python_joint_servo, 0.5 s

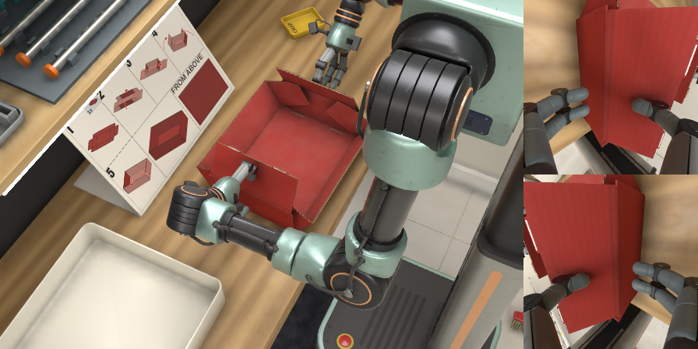R joints -9 18 93 63 -83 89, 373 -176 106, 3 70 -71, -3 -71 -70, 52, tips 0 -35 131, 12 34 134, -12 34 134. L joints -3 13 89 57 -89 85, 388 151 107, -4 -70 -71, -4 -71 70, 52, tips 0 35 132, 12 -35 134, -12 -34 134. Torso joints 889. Base. Camera -25 732 1202, 31 -48 -82, -88 -47 -5
right.servo_j([-0.157, 0.315, 1.632, 1.099, -1.452, 1.547])
right.gripper.move(0.052)
right.move_thumb(0.000, -0.035, 0.131)
right.move_index(0.012, 0.034, 0.134)
right.move_middle(-0.012, 0.034, 0.134)
left.servo_j([-0.054, 0.221, 1.556, 1.001, -1.560, 1.484])
left.gripper.move(0.052)
left.move_thumb(0.000, 0.035, 0.132)
left.move_index(0.012, -0.035, 0.134)
left.move_middle(-0.012, -0.034, 0.134)
torso.move(0.889)
base.move(0.000, 0.000, 0.000)

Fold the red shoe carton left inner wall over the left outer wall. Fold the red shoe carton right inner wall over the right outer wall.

right.servo_j([-0.152, 0.248, 1.917, 0.811, -1.653, 1.779])
right.gripper.move(0.053)
right.move_index(0.012, 0.035, 0.134)
left.servo_j([-0.057, 0.126, 1.838, 0.705, -1.759, 1.671])
